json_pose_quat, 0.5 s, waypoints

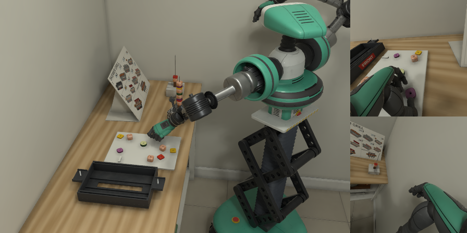R 331 -239 476, 0 0 -100, 100 0 0, 96, tips 15 -12 123, 21 106 124, 4 106 125, -13 107 122, -28 104 102. L 397 443 32, 39 -11 -91, -27 -96 0, 21, tips 16 -22 106, 17 -71 107, 6 -44 73, -10 -40 66, -21 -39 59. Base. Camera -817 1378 1182, 63 -54 -56, -66 -75 -1
{"right": {"position": [0.331, -0.239, 0.476], "rotation": [0.001, -0.707, -0.707, -0.001], "gripper": 0.096, "thumb": [0.015, -0.012, 0.123], "index": [0.021, 0.106, 0.124], "middle": [0.004, 0.106, 0.125], "ring": [-0.013, 0.107, 0.122], "little": [-0.028, 0.104, 0.102]}, "left": {"position": [0.397, 0.443, 0.032], "rotation": [0.028, 0.969, -0.134, 0.206], "gripper": 0.021, "thumb": [0.016, -0.022, 0.106], "index": [0.017, -0.071, 0.107], "middle": [0.006, -0.044, 0.073], "ring": [-0.010, -0.040, 0.066], "little": [-0.021, -0.039, 0.059]}, "base": [0.000, 0.000, 0.000]}

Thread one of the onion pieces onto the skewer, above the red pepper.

{"left": {"position": [0.402, 0.444, 0.007], "rotation": [0.028, 0.969, -0.134, 0.207], "gripper": 0.023, "thumb": [0.017, -0.021, 0.107], "index": [0.017, -0.073, 0.108], "little": [-0.021, -0.039, 0.060]}}
